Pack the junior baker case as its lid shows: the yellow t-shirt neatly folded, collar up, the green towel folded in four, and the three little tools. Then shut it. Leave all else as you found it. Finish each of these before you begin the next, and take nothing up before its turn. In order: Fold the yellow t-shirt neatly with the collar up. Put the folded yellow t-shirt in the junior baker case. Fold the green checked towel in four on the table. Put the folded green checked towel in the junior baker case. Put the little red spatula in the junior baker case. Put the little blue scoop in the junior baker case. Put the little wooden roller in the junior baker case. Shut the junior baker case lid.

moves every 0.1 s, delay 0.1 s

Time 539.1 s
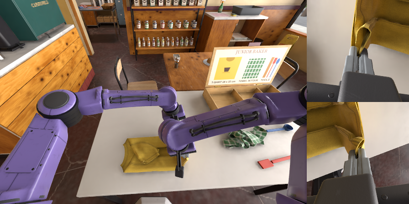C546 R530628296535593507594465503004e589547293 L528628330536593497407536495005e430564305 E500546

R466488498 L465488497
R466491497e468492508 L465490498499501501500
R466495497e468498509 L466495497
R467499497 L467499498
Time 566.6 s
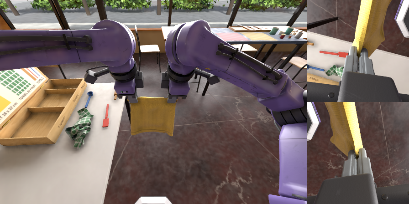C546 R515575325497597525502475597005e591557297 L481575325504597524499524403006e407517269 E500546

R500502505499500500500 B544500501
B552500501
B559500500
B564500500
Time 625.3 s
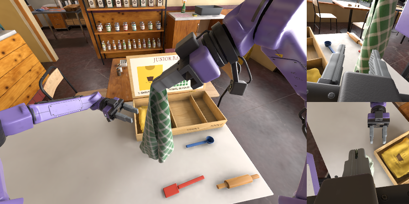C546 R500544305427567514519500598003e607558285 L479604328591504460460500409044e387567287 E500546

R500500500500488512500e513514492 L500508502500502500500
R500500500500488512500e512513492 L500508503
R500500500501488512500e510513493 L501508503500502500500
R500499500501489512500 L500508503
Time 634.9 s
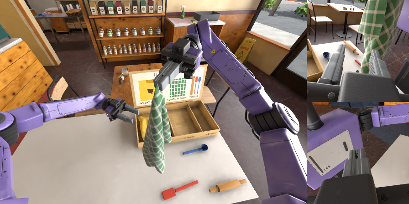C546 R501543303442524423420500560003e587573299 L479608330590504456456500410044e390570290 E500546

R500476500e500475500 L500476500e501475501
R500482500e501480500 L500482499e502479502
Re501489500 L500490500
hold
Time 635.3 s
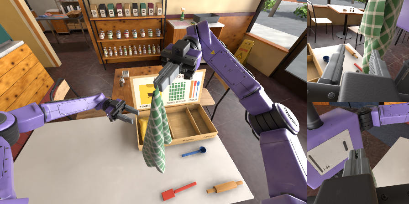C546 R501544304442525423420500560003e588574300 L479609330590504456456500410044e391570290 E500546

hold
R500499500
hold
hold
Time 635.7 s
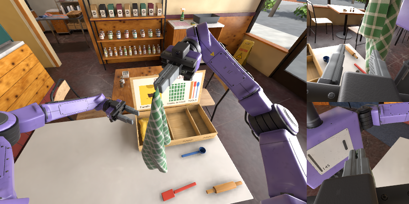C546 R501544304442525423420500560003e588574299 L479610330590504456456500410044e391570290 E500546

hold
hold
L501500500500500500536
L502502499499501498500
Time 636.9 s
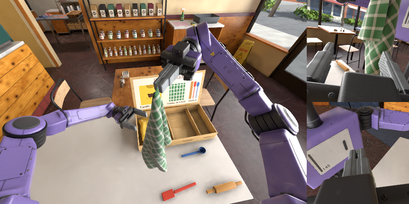C546 R501544304442525423420500560003e588574299 L486617329583476450448499414080e402586296 E500546

L515512497492504486500
L515512497492504486500
L515513497492504486500
L514512497492504487500
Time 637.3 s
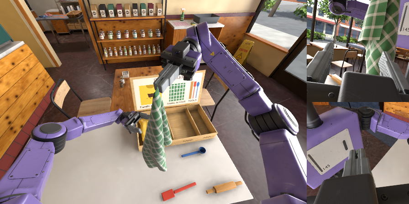C546 R501544304442525423420500560003e588574299 L491621328575457449443499418080e412598298 E500546

L513511497492503489500
L510508498494503491500
L508506498495502493500
L505504499497501495500
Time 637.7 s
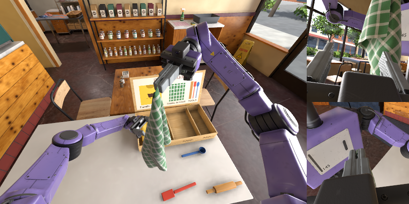C546 R501544304442525423420500560003e588574299 L495624327567445450440500420080e421607296 E500546

hold
hold
hold
hold
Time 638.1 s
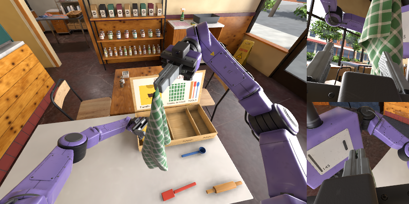C546 R501544304442524423420500560003e588574299 L496625327566443451440500420080e422609296 E500546

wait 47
L503498498
L508497496500501500500
L513494493500502500500
L517492491
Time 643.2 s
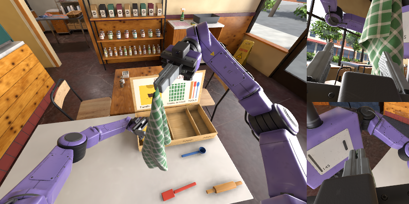C546 R501544304442524423420500560003e588574299 L498624326565443451440500420080e423608296 E500546

L520490490500503500500
L521488489
L521487488500503500500
L520486487
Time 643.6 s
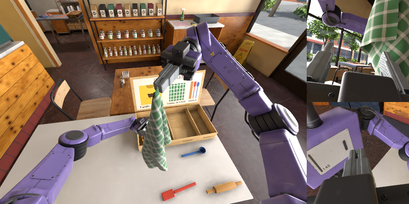C546 R501544304442524423420500560003e588574299 L505620323563442449437500422080e424606298 E500546

L518486487
L517485487
L516484488
L514484488
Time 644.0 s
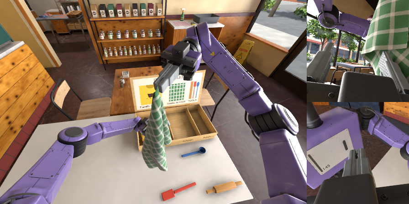C546 R501544304442524423420500560003e588574299 L511615318563442448436500423080e423602299 E500546

L511487490
L508490492
L505494495
hold
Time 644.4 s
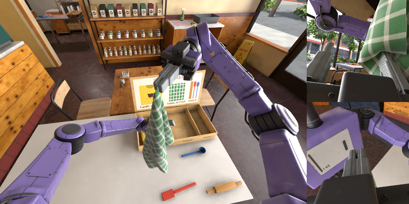C546 R501544304442524423420500560003e588574299 L515611315563442448436500423080e422600300 E500546

hold
hold
hold
hold
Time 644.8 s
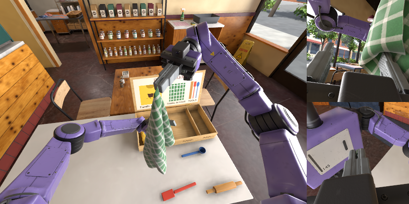C546 R501544304442524423420500560003e588574299 L515610314563442448436500423080e422599300 E500546

hold
hold
hold
hold
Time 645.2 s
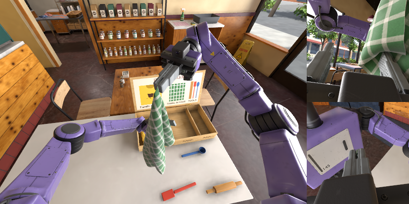C546 R501544304442524423420500560003e588574299 L515610314563442448436500423080e422599300 E500546

hold
hold
R500498500 L501500500499501499500
R500495500 L501500499498502497500
R500492500 L502500498496504495500
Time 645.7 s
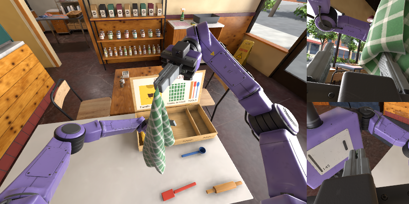C546 R501544304442524423420500560003e587574299 L516610314562441448435500424080e423600300 E500546

R500491499 L503499497494505493500
R500490499 L503499497493506492500
R500490499 L503499497492506492500
R500491500 L501499497492507492500
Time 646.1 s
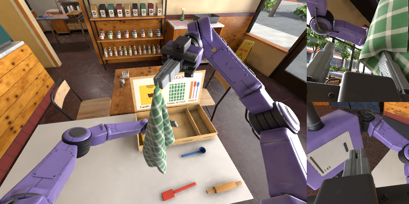C546 R501540303442525423420500560003e587572300 L516610313552432449430500428080e429606298 E500546

R500492500 L501498498492507492500
R500493500 L501498498492508493500
R500494500 L501498498493507494500
R500495500 L501498498494506495500
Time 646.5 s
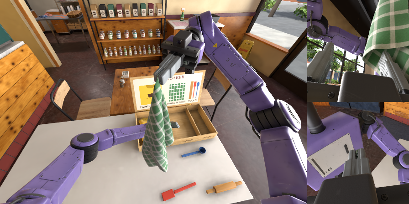C546 R501538304442525423420500560003e586570300 L517610313541423452424500435080e434612296 E500546

L500498499495504496500
L500499499497503497500
hold
R500499500
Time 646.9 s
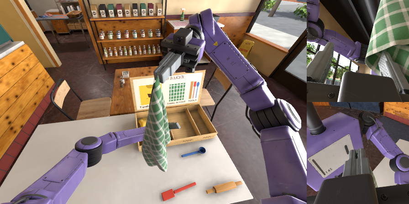C546 R501537304442525423420500560003e586570300 L517609312536419453421500439080e437614294 E500546

L500500500
hold
hold
hold
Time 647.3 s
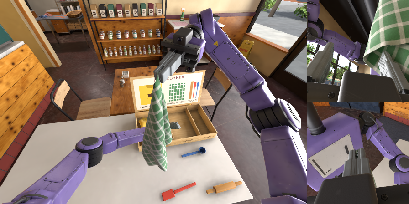C546 R501537304442524423420500560003e586570300 L517609312536419453421500439080e437614294 E500546

hold
hold
hold
hold
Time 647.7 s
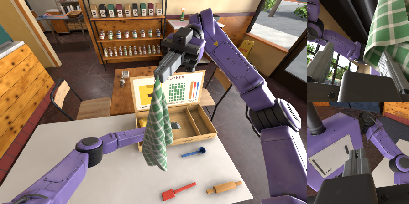C546 R501537304442524423420500560003e586570300 L517609312536419453421500439080e437614294 E500546

hold
hold
hold
hold
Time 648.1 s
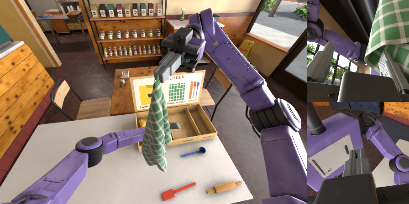C546 R501537304442524423420500560003e586570300 L517609312536419453421500439080e437614294 E500546

hold
hold
hold
hold
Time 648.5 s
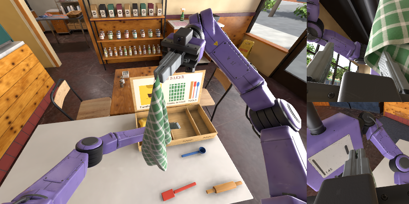C546 R501537304442524423420500560003e586570300 L517609312536419453421500439080e437614294 E500546

hold
hold
hold
hold
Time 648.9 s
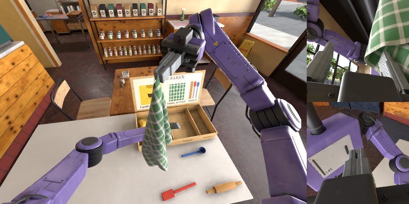C546 R501537304442524423420500560003e586570300 L517609312536419453421500439080e437614294 E500546

hold
hold
hold
hold
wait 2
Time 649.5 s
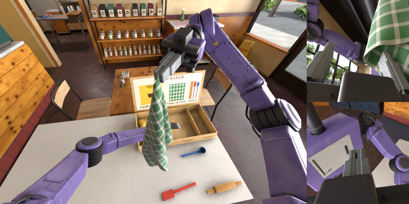C546 R501537304442524423420500560003e586570300 L517609312536419453421500439080e437614294 E500546

hold
hold
hold
hold
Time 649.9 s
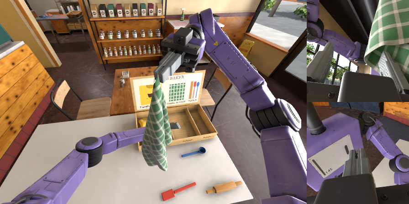C546 R501537304442524423420500560003e586570300 L517609312536419453421500439080e437614294 E500546

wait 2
L501497501
L502494501
L502490502500499500500
L501487502500497500500
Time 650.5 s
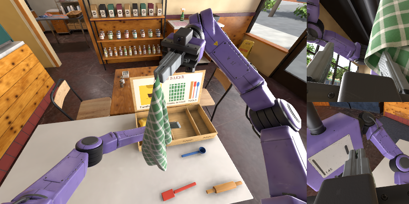C546 R501537304442524423420500560003e586570300 L517607313536419453421500438080e437613295 E500546

L500485503500495500500
L499486502500493500500
L498490503500489500500
L497494504500486500500
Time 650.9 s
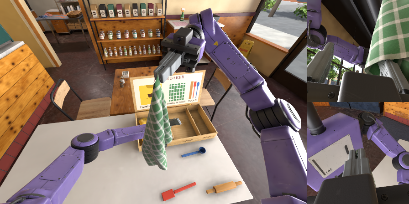C546 R501537304442524423420500560003e586570300 L517603314540419457427500432080e432610297 E500546

L496496505499485500500
L495498506499484499500
L494498507500484499500
L494499508500484499500e484493500
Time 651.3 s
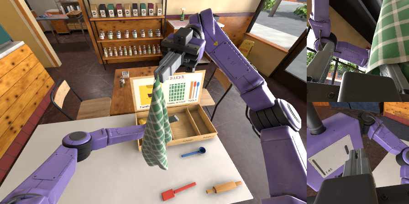C546 R501537304442524423420500560003e586570300 L516602316547418466442500419080e425608297 E500546

L494498508500484500500
L493498508499484500500
L493498507500484500500
L492498507500484500500
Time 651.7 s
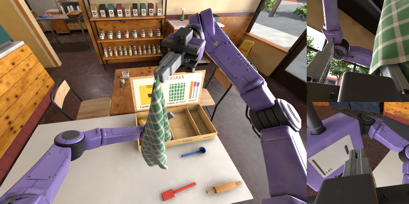C546 R501537304442524423420500560003e586570300 L513601319553418476459500409080e419606297 E500546

L492498507500484500500
L491498507500484500500
L490498506500484500500
L489498506500484500500
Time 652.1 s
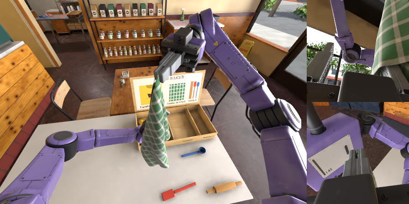C546 R501537304442524423420500560003e586570300 L510600321556418487478500402080e413605295 E500546

L489498506500485500500
L490498505500486500500
L491498504500489500500
L493499503500491500500
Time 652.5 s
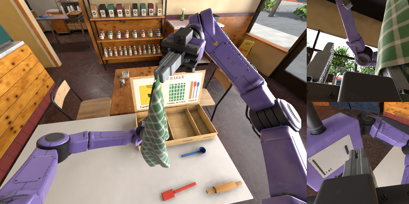C546 R501537304442524423420500560003e586570300 L507599323558418498496500400080e408605293 E500546

hold
L498500501
hold
hold
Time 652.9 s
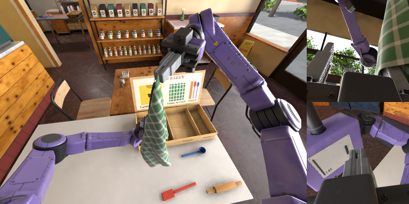C546 R501537304442524423420500560003e586570300 L506599324558418500500500400080e407605293 E500546

hold
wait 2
L498499500500499500500
L496499500500498500500
L492499501500496501500
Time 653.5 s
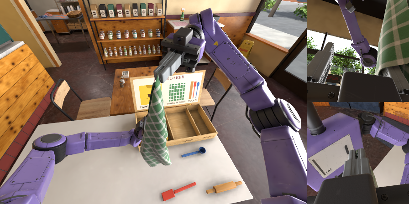C546 R501537304442524423420500560003e586570300 L505599324558418501501500400080e406605292 E500546

L490499501500495502500
L488498500500495502500
L487498500500495502500
L487498500500495502500
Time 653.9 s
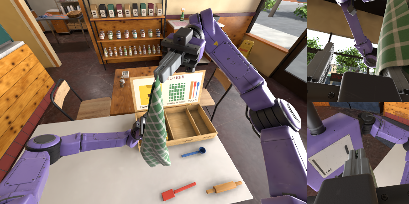C546 R501537304442524423420500560003e586570300 L501599324560420504507500400080e401603291 E500546

L488499501500494502500
L490499501500495501500
L492499501500496501500
hold
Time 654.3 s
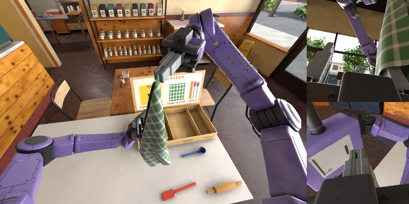C546 R501537304442524423420500560003e586570300 L497598325561421508514500401080e397601289 E500546

hold
hold
hold
hold
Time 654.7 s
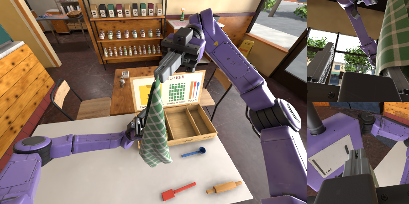C546 R501537304442524423420500560003e586570300 L497598325561421509514500401080e397601288 E500546

hold
hold
hold
hold
hold
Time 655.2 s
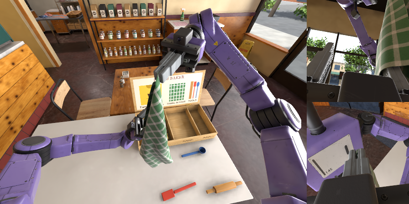C546 R501537304442524423420500560003e586570300 L497598325561421509514500401080e397601288 E500546

hold
hold
hold
hold
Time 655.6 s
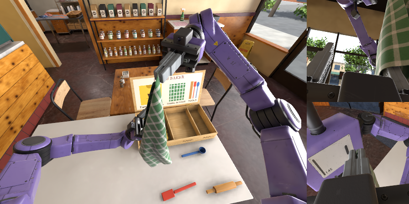C546 R501537304442524423420500560003e586570300 L497598325561421509514500401080e397601288 E500546

hold
L497499499500499500500
L494498498500497501500
L490497497500495501500
L487496497500493501500
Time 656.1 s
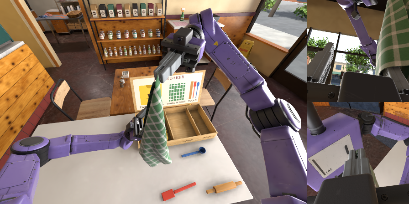C546 R501537304442524423420500560003e586570300 L495598324561422511517500402080e395600287 E500546

L485496497500492501500
R500500499 L484495497500491501500
L484495496500492501500
L485495496499492501500
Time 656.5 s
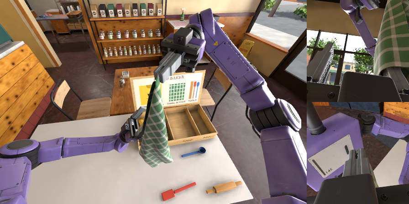C546 R501537304442524423420500560003e586570300 L489596323561423517527500404080e389598283 E500546

L487496497499493501500
L490497498500495501500
hold
L498500499500499500500
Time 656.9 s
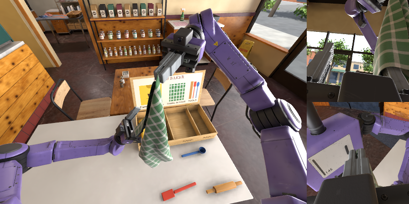C546 R501537304442524423420500560003e586570300 L486595323561424522534500406080e385597280 E500546

hold
L500500500
hold
hold
hold
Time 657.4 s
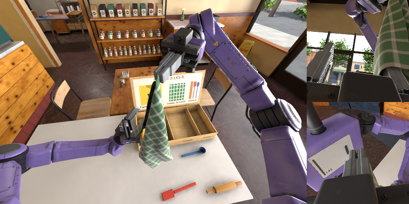C546 R501537304442524423420500560003e586570300 L485595322560423522534500406080e385597280 E500546

hold
hold
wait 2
L502499495500500500460
L503499491500500500460
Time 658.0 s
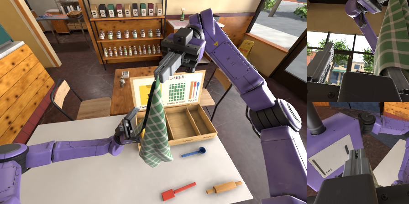C546 R501537304442524423420500560003e586570300 L486595322560423522534500406065e385597280 E500546

L504499488500500500460
L504499488500500500461
L504499488e500498501
L504498488
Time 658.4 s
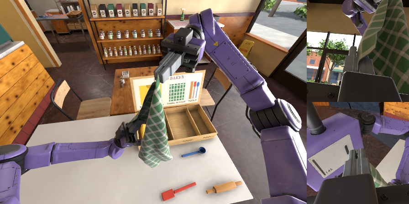C546 R501537304442524423420500560003e586570300 L487595318560423522534500406006e385597280 E500546

L504498489
L504499489
L503499492
hold
